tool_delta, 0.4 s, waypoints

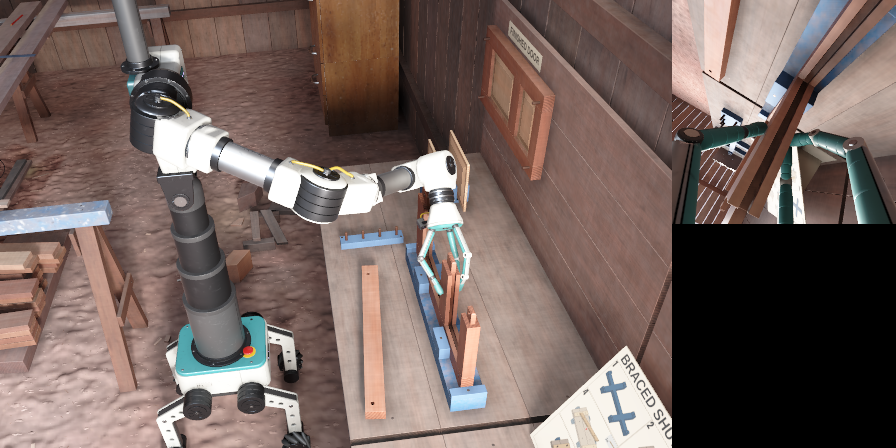R 218 1044 1062, 6 69 -72, 99 4 13, 19, tips 0 -30 198, 4 8 196, -7 7 196. Base. Camera 1972, -3 62 79, 100 5 0

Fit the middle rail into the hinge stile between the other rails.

R500500501500501500522t500489500i518507501m484508502 B500500500
